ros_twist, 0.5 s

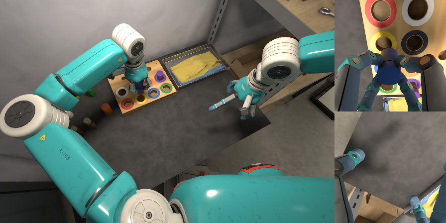R 370 1 171, 1 0 -100, 95 30 1, 92, tips 0 -53 123, 96 0 108, 0 52 123, -96 0 109. L 466 346 112, 0 -1 -100, 34 94 -1, 27, tips 0 20 123, 22 0 123, 0 -20 122, -18 0 123. Base. Camera 122 248 642, 41 -3 -91, 2 -100 4

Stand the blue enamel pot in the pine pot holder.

right_twist: {linear: {x: 0.001, y: 0.000, z: 0.000}, angular: {x: 0.00, y: 0.00, z: 0.00}}
right_gripper: {position: 0.092}
right_thumb: {thumb_x: 0.000, thumb_y: 0.000, thumb_z: 0.000}
right_index: {index_x: 0.000, index_y: 0.000, index_z: 0.000}
right_middle: {middle_x: 0.000, middle_y: 0.000, middle_z: 0.000}
right_ring: {ring_x: 0.000, ring_y: 0.000, ring_z: 0.000}
left_twist: {linear: {x: 0.029, y: -0.093, z: -0.038}, angular: {x: 0.00, y: -0.01, z: 0.05}}
left_gripper: {position: 0.012}
left_thumb: {thumb_x: 0.000, thumb_y: 0.000, thumb_z: 0.000}
left_index: {index_x: 0.000, index_y: 0.000, index_z: 0.000}
left_middle: {middle_x: 0.000, middle_y: 0.000, middle_z: 0.000}
left_ring: {ring_x: 0.000, ring_y: 0.000, ring_z: 0.000}
cmd_vel: {linear: {x: 0.000, y: 0.000}, angular: {z: 0.000}}
